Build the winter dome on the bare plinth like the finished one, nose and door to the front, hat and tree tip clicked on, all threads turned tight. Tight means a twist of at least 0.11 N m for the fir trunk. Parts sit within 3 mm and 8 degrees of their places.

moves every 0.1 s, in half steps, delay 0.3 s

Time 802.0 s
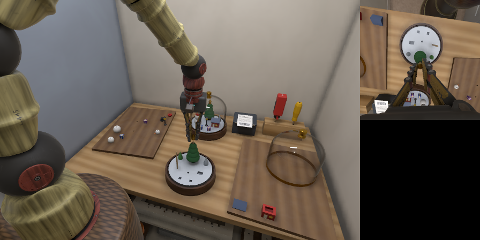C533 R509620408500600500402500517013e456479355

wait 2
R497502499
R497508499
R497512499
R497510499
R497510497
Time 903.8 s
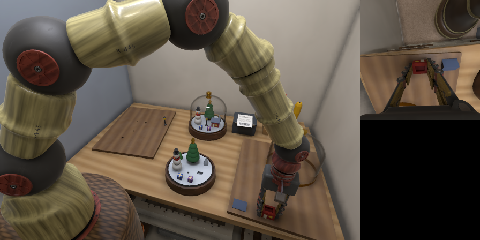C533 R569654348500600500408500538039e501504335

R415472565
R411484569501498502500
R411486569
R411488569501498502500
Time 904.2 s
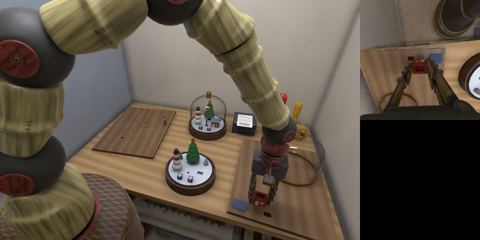C533 R557644357501600500407501537039e490494340

R411486569
R411486569501498502500
R410488567
R413492566
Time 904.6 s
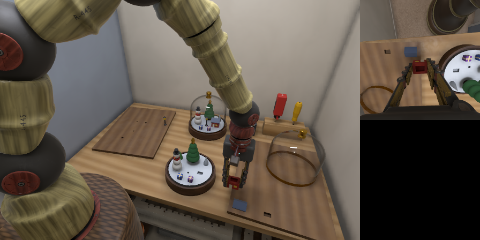C533 R538642372501600499407501536039e479489347

R422496560503498501500
R448512539
R475524518
R493520503
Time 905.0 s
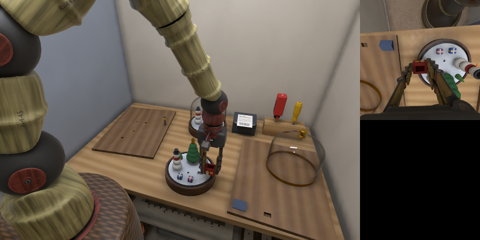C533 R520640387501600499406501535039e469485354

hold
hold
hold
hold
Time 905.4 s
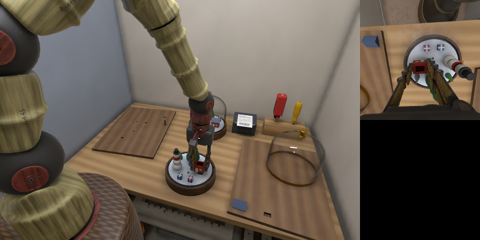C533 R515644391500600500406500535039e470487356

hold
hold
hold
hold
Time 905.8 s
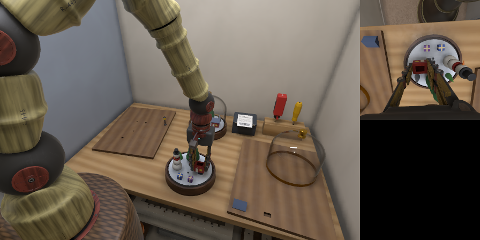C533 R515644390500600500406500535039e469487356

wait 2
R499504498
R498510496
R498514496
R499512498
R497512499
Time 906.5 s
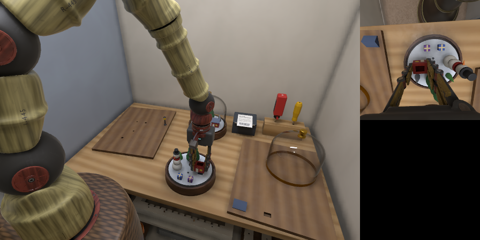C533 R515645390500600500406500535039e470488357

R497512497
hold
hold
R497500499500500500510
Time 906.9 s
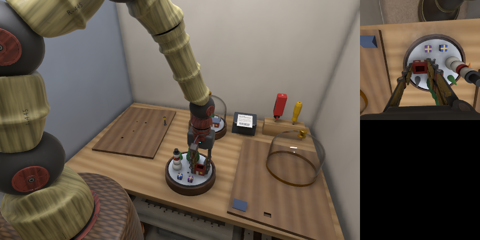C533 R515648390500600500406500535039e472490358

R497500499500500500508
hold
hold
hold
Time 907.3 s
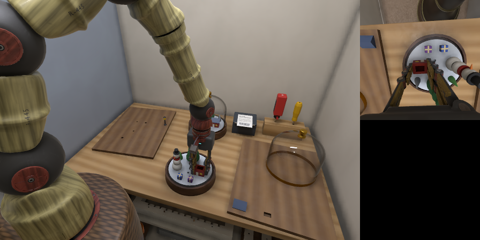C533 R515649390500600500406500535039e472490358

hold
hold
hold
hold
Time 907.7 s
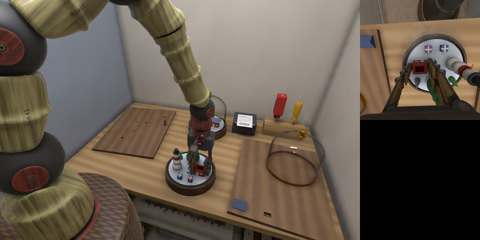C533 R515649390500600500406500535047e472491358

R497482499
R499464498
R505442491
R514428483500500500512
R533428465
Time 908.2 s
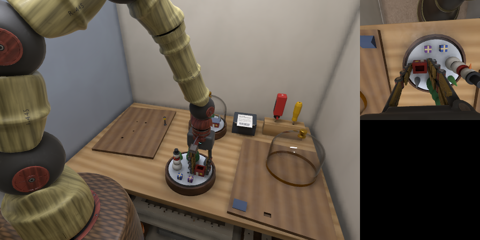C533 R515646390500600500406500535047e471489357

R550444446498502501500
R565466435498504501500
R570486431500504500500
R571502428
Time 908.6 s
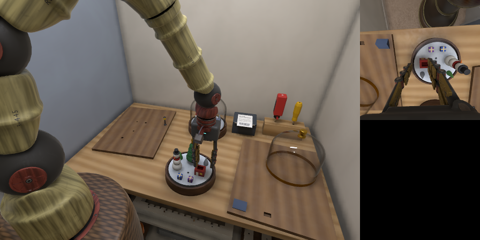C533 R522632383500600500406500535050e467482349

R568512427499504498500
R563528430497504499500
R557544437
R543560454499502498500
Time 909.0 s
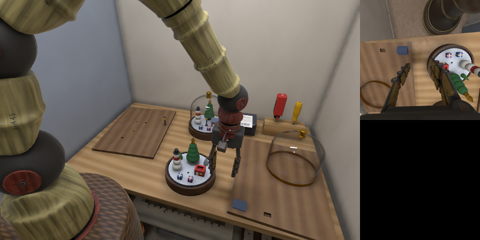C533 R537632368499600501407499538059e475484342

R528566470
R510556484
R501538493
R497518499
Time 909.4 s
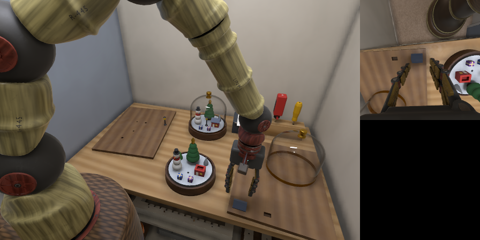C533 R547642359499600501408499539059e484490340

R496504500
hold
hold
hold
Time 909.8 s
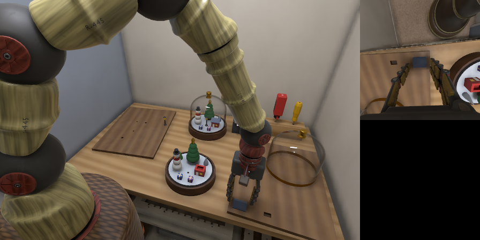C533 R548650358500600500408500539059e490496340

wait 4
R499512498
R499528498
R499534498
R499526498
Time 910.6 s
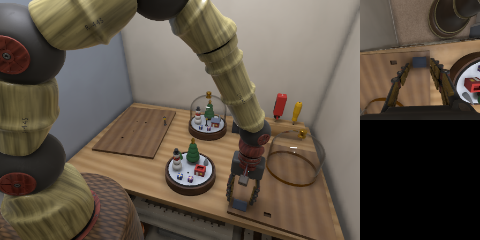C533 R548650358500600500408500539059e490496340

hold
R496500500
hold
R497498499500500500483
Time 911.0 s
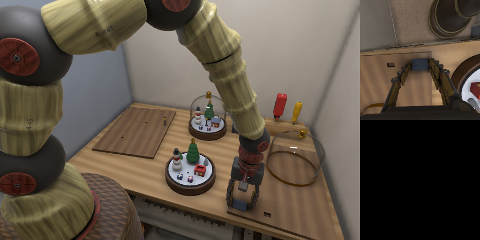C533 R548657358500600500408500539059e494501341

hold
hold
hold
hold
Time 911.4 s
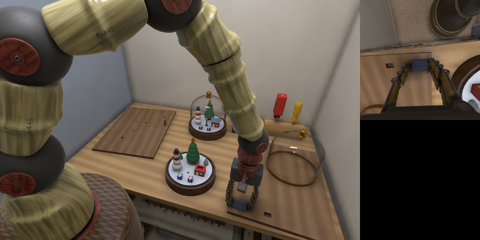C533 R548657358500600500408500539059e494501341

hold
hold
hold
hold
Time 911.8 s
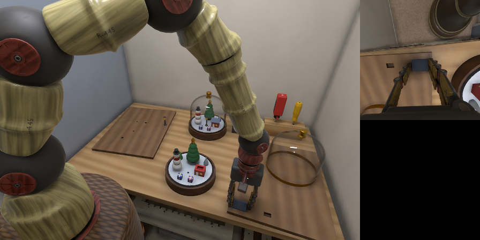C533 R548657358500600500408500539045e494501341

R497496499500500500495
hold
hold
hold
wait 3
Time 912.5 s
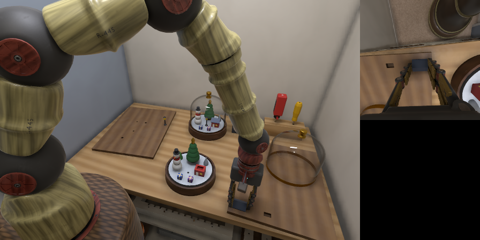C533 R548657358500600500408500539045e494501341

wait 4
R497480499500500500490
R497460499
R490436507
R478422519
R460422538500498500500
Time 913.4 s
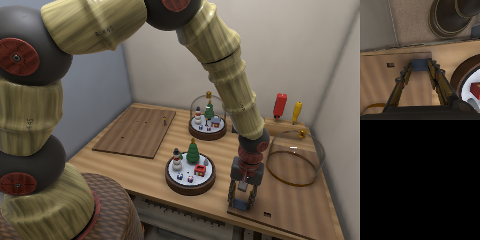C533 R548653358500600500408500539045e492498341

R443436554500496500500
R431456566
R428470573501496502500
R424480574501496502500
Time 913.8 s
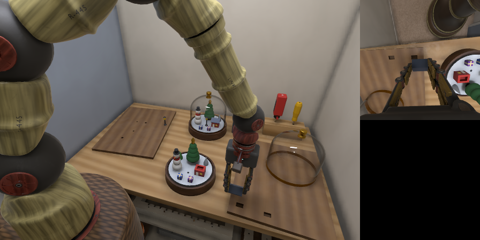C533 R542640363501600500408501538045e483490341

R424484574501496502500
R426492569501496502500
R433500561
R456514540
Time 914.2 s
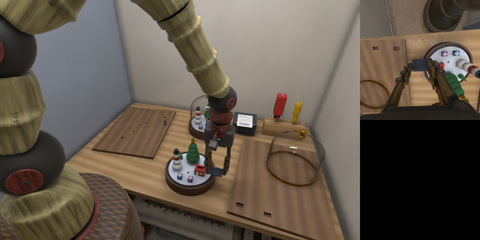C533 R525634381501600499407501536045e469483349

R481524517
R495518502
hold
hold
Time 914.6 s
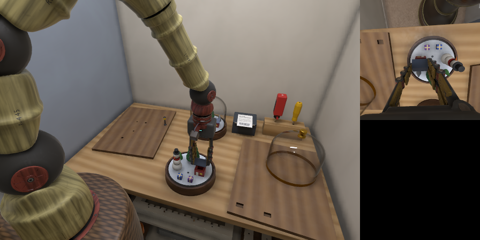C533 R515636390500600499406501535045e466483353

hold
hold
hold
hold
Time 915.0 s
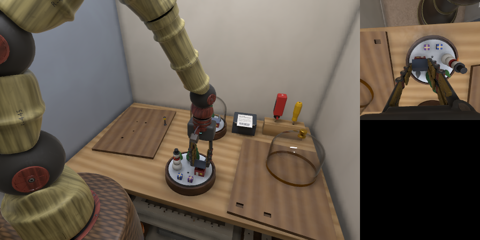C533 R515638390500600500406500535045e467484354

hold
hold
R497504499
R497512499
R497514499
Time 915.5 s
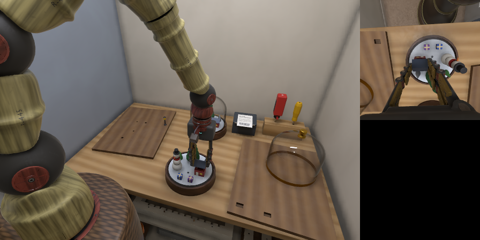C533 R515638390500600500406500535045e467484354

R497512499
R497512497
R497512497
hold
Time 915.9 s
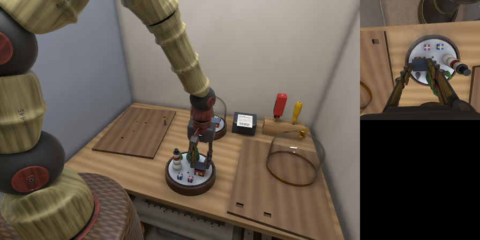C533 R516641391500600500406500535045e468485355

hold
hold
hold
R497498499500500500510
R497498499500500500508
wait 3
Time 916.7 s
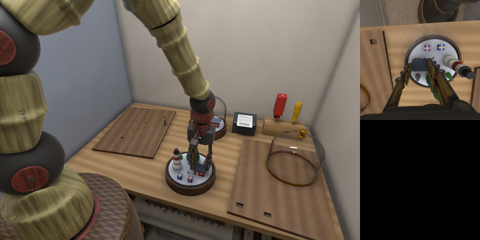C533 R515643390500600500406500535045e469487356

hold
hold
hold
hold
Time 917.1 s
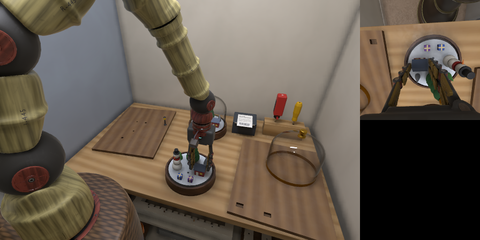C533 R515643390500600500406500535053e469487356

hold
R497482499
R497462499
R499434498
R497412499
R495398509
R489398520500500500476
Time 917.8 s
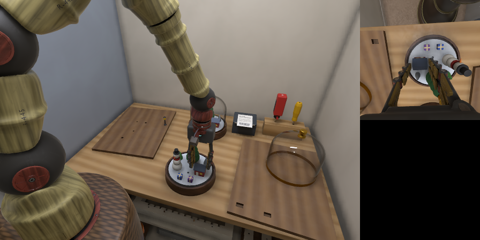C533 R515638390500600500406500535053e466483353

R480416549500498500500
R469440576500496500500
R461466593498494501500
R457484599501492502500
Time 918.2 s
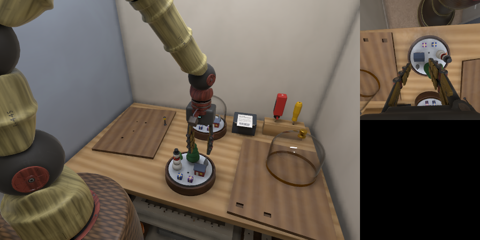C533 R514620392500600500406500535053e457475348

R457498599501492502500
R457504599503492501500
R457510599503492501500
R456512597503492501500
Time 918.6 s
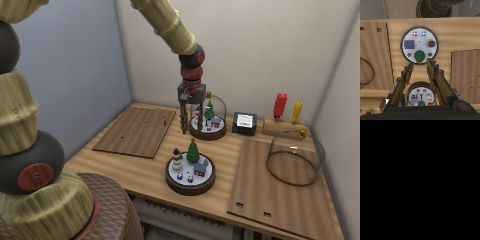C533 R506612413500600499405501530033e453475356

R457514599503494501500
R457514599502494499500
R457514599502494499500
R457514599503492501500
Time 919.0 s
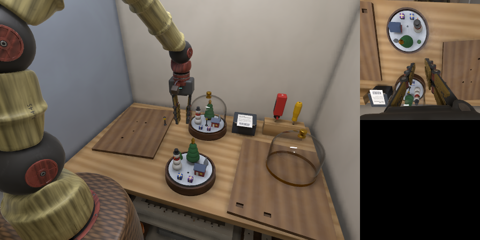C533 R497614434500600499403500525029e452480369

R457514599503492501500
R459514598503494501500
R458518596503494501500
R460524595503492501500
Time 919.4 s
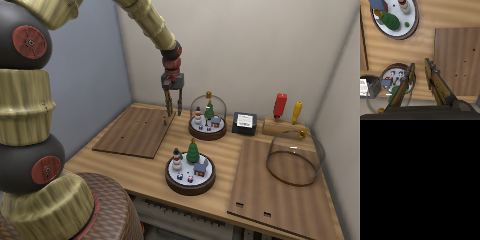C533 R489617453500600499402501521029e451485379

R461534593502492499500
R464546585502492499500
R471562566
R480568547
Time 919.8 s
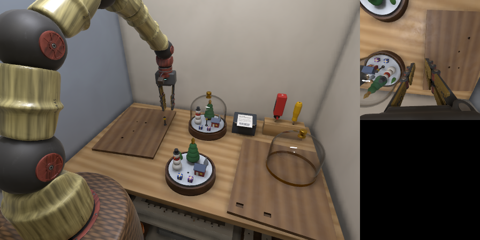C533 R480621474500600499401500516029e449495392

R490560522503500501500
R498542505
R503520497
hold
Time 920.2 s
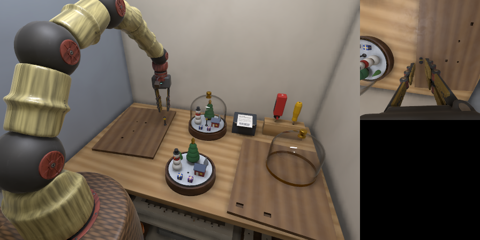C533 R473635491500600499401501512029e447510406

hold
hold
hold
R501498497
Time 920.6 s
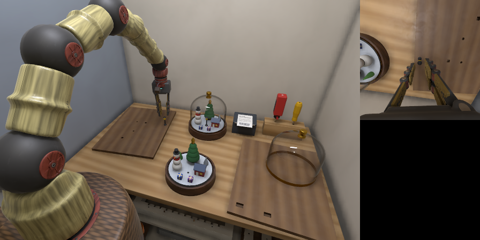C533 R473640491500600500401500512029e448512407

R503498497
hold
R503498497
hold
hold
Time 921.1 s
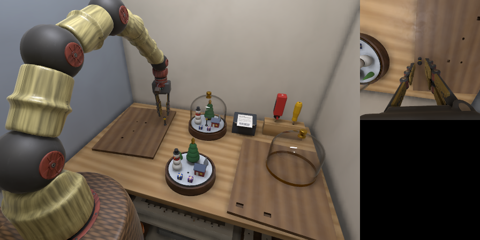C533 R474640491500600500401500513029e448512407

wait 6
R501512497
R501526497
R501534497
R501526497
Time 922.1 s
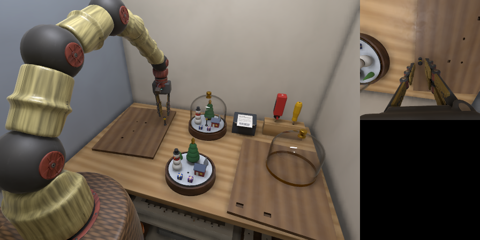C533 R474640491500600500401500513029e448513407

R500512496
hold
R501496497
R501498497500500500483
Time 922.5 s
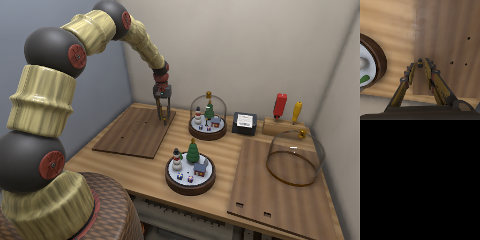C533 R474647491500600500401500513029e449516409

hold
hold
hold
hold
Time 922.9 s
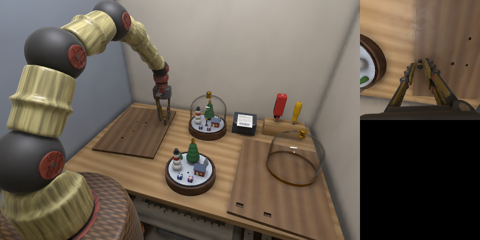C533 R474647491500600500401500513029e449516409

hold
hold
hold
hold
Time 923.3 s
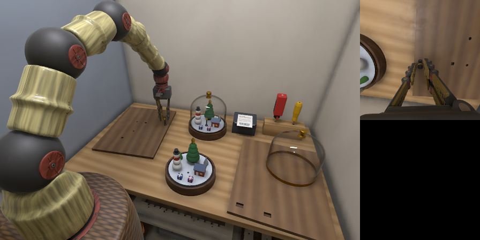C533 R474647491500600500401500513015e449516409

hold
R501480497500500500493
R500462496500500500493
R505436487501500502493
R507422473
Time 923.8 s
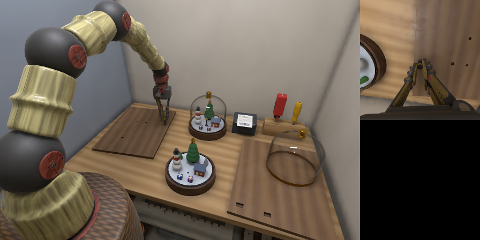C533 R474647491500600500401500513014e449516409

R513422457500494500500
R516438444500488500500
R519452436498478501500
R522460433498470501500
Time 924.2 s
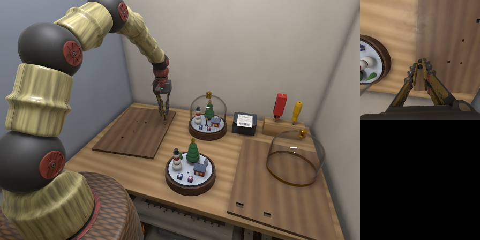C533 R475636488500600500401500513013e448508404

R524466423498466501500
R525468416500464500500
R528468406500464500500
R529470399497466499500
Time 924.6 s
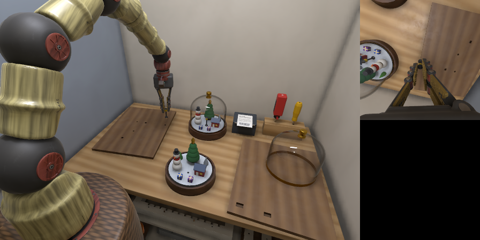C533 R479625474500600501400500494013e449494391

R531472398497466499500
R531474398497466499500
R531474398498466501500
R529474399498466501500
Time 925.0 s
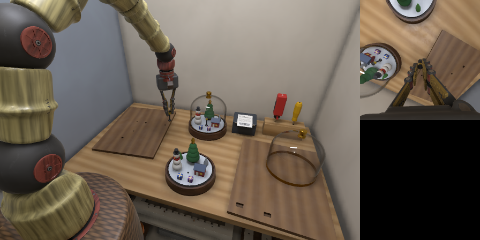C533 R484619456500600501404500472013e449486380

R529474399497466499500
R529472399497466499500
R529472399498466501500
R531474398498464501500
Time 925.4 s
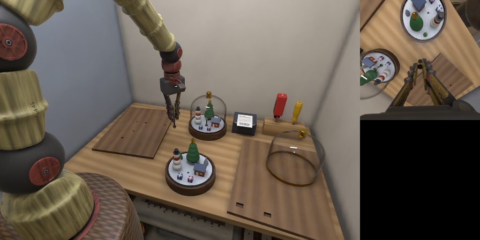C533 R491614432500600501416500446013e449476362

R531474398497464499500
R530474401497466499500
R525480410497468499500
R522490422497472499500
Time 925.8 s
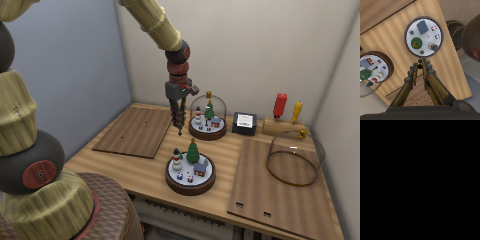C533 R498609411499600501433500426013e447471348

R513506452497484499500
R506520480
R502518495
R499506498
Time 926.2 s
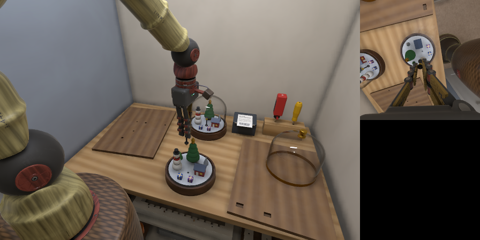C533 R503606393500600501451500413013e445469341

hold
hold
hold
hold
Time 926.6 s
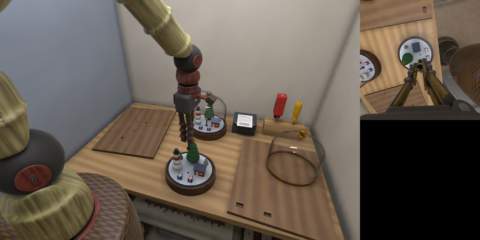C533 R504609392500600499451499413013e446470341

R496496502
hold
hold
hold
